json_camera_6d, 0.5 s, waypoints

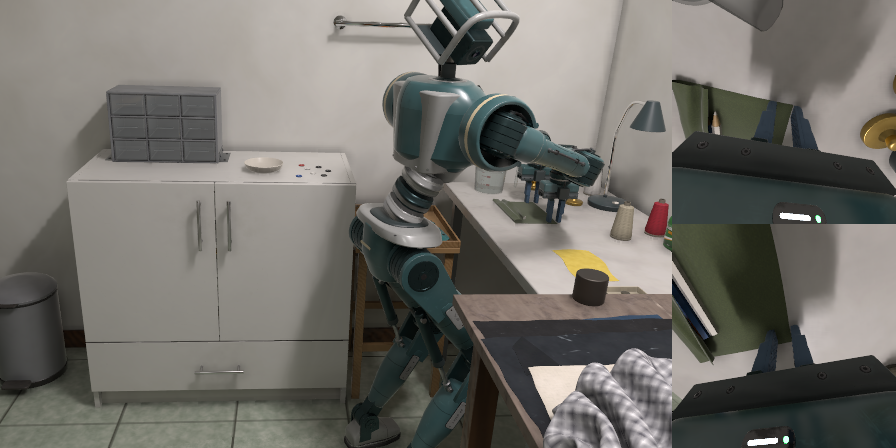R 695 -18 1961, -4 94 35, 100 1 8, 20. L 681 -86 2142, -4 94 35, 100 1 8, 22. Base. Camera 1416, 4 -94 -35
{"right": {"position": [0.695, -0.018, 1.961], "rotation": [-0.071, -0.351, 0.934, 0.997, 0.008, 0.079], "gripper": 0.020}, "left": {"position": [0.681, -0.086, 2.142], "rotation": [-0.070, -0.352, 0.934, 0.997, 0.010, 0.078], "gripper": 0.022}, "base": [0.000, 0.000, 0.000]}

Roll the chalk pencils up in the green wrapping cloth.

{"right": {"position": [0.695, -0.016, 1.962], "rotation": [-0.071, -0.352, 0.933, 0.997, 0.009, 0.079], "gripper": 0.012}, "left": {"position": [0.681, -0.083, 2.143], "rotation": [-0.069, -0.350, 0.934, 0.997, 0.010, 0.078], "gripper": 0.013}, "base": [0.000, 0.000, 0.000]}
